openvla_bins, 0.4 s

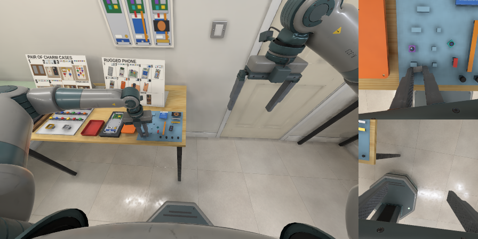R 255 -47 431, 0 66 75, 100 4 -3, 128. L -198 84 679, 0 67 75, 99 -8 7, 19. Base. Camera 1380, 0 -66 -75

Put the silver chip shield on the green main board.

128 128 128 128 128 128 255 128 124 124 128 128 128 34 128 128 128
